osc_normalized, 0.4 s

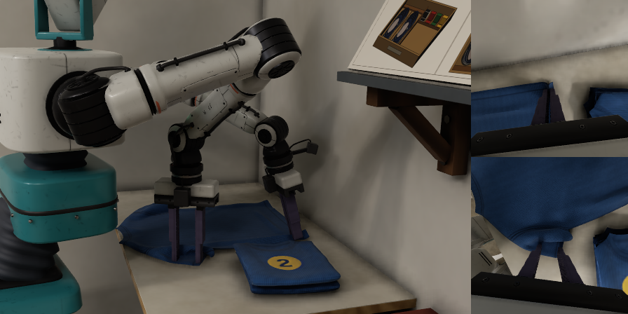R 291 -73 15, 1 0 -100, 75 -66 1, 40. L 582 -69 17, 26 -7 -96, -24 -97 0, 5. Base. Camera -223 -1137 489, 50 84 -21, 86 -51 2

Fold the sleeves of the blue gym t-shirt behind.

[0.003, 0.007, -0.013, 0.000, 0.000, 0.000, 0.45, 0.000, 0.000, 0.000, 0.000, 0.000, 0.000, 0.90, 0.000, 0.000, 0.000]
